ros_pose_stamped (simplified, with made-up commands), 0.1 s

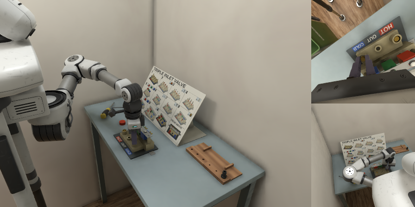R 534 -40 56, 0 0 -100, 34 94 0, 14. Base. Camera 208 -750 646, 46 76 -47, 86 -51 1
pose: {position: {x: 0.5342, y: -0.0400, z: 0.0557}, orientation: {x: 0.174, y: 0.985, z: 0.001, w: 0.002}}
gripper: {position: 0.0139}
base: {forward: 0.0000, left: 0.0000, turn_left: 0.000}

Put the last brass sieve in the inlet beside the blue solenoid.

pose: {position: {x: 0.5333, y: -0.0396, z: 0.0557}, orientation: {x: 0.174, y: 0.985, z: 0.001, w: 0.002}}
gripper: {position: 0.0289}
base: {forward: -0.0001, left: 0.0002, turn_left: 0.000}
